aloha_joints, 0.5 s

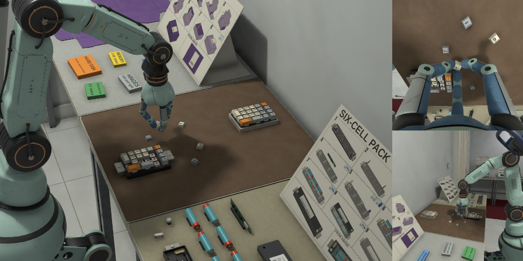R joints -5 -5 120 -2 52 36, 358 30 62, 1 0 -100, 87 -50 1, 14, tips 0 -14 146, 14 8 147, -13 7 147. Torso joints 86. Base. Camera -119 -1418 1199, 30 74 -61, 93 -37 1
[-0.094, -0.093, 2.095, -0.034, 0.901, 0.631, 0.10, 0.000, -0.014, 0.146, 0.014, 0.008, 0.147, -0.013, 0.007, 0.147, 0.086, 0.000, 0.000, 0.000]

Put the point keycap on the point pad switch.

[0.167, -0.315, 2.358, 0.035, 0.873, 1.184, 0.00, 0.000, -0.011, 0.145, 0.008, 0.005, 0.144, -0.007, 0.004, 0.144, 0.086, 0.000, 0.000, 0.000]
